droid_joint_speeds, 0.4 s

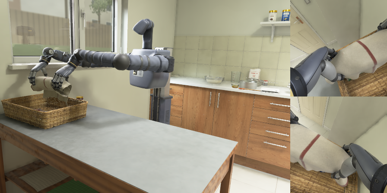R joints 81 40 -63 59 84 -70 -1, 706 -282 229, -9 15 -98, 94 33 -3, 77, tips 11 1 125, 19 96 124, 4 91 125, -12 87 121, -27 89 109. L joints 92 2 -86 71 56 -82 96, 641 -94 232, 5 -25 -97, -94 -34 4, 59, tips 10 -10 124, 20 -87 125, 4 -80 125, -12 -78 122, -27 -80 109. Torso joints 682. Base. Camera 1057 1263 463, -61 -77 -21, -79 62 4

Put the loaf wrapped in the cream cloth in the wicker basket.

[0.01, -0.04, 0.07, -0.34, 0.09, -0.01, -0.35, 0.35, 0.000, 0.000, 0.000, 0.000, 0.000, 0.000, 0.000, 0.000, 0.000, 0.000, 0.000, 0.000, 0.000, 0.000, 0.000, 0.01, -0.27, -0.05, -0.37, 0.02, 0.10, -0.06, 0.54, 0.000, 0.003, 0.000, 0.000, 0.000, 0.000, 0.000, 0.000, 0.000, 0.000, 0.000, 0.000, 0.000, 0.000, 0.000, 0.004, 0.000, 0.000, 0.000]
